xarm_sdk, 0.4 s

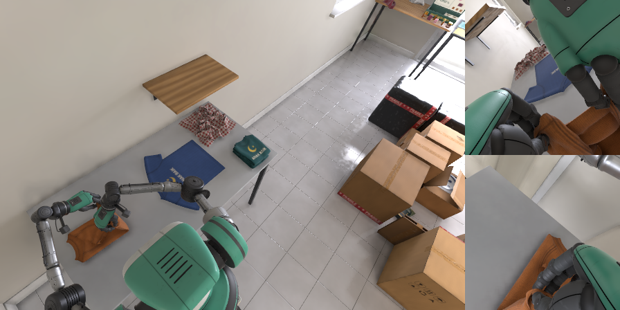R 498 44 123, 0 -18 -98, -2 98 -18, 0, tips 17 45 121, 20 59 126, 3 58 125, -13 52 121, -27 54 110. L 630 48 125, 1 -31 -95, -2 95 -31, 0, tips 14 -50 120, 20 -62 127, 4 -54 124, -12 -51 122, -27 -53 110. Base. Camera -55 48 1225, 33 -50 -80, -73 -67 11
right.set_servo_cartesian([498.0, 43.9, 123.3, -169.7, -0.2, -179.1])
right.set_gripper_position(0)
right.move_thumb(16.6, 44.9, 121.1)
right.move_index(20.4, 58.9, 125.6)
right.move_middle(3.3, 57.8, 125.4)
right.move_ring(-12.5, 51.8, 121.5)
right.move_little(-27.5, 53.8, 109.6)
left.set_servo_cartesian([629.8, 48.0, 124.6, -162.1, 0.3, -178.9])
left.set_gripper_position(0)
left.move_thumb(14.3, -50.3, 120.1)
left.move_index(20.1, -62.2, 126.9)
left.move_middle(3.8, -54.0, 124.0)
left.move_ring(-12.2, -50.7, 121.8)
left.move_little(-27.3, -52.8, 109.5)
base.move(0.0, 0.0, 0.0)

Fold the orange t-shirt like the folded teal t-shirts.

right.set_servo_cartesian([500.1, 71.4, 120.8, -168.3, -0.1, -180.3])
right.move_thumb(19.7, 68.4, 108.7)
right.move_index(19.7, 39.3, 117.5)
right.move_middle(4.7, 48.2, 120.9)
right.move_ring(-12.5, 52.1, 121.4)
right.move_little(-27.0, 54.5, 109.5)
left.set_servo_cartesian([631.6, 69.9, 122.8, -159.3, 0.3, -180.1])
left.move_thumb(19.4, -71.6, 108.1)
left.move_index(19.6, -37.3, 116.4)
left.move_middle(4.9, -46.8, 120.7)
left.move_ring(-12.2, -50.6, 121.8)
left.move_little(-27.2, -53.7, 109.5)
base.move(-0.1, 0.0, 0.0)
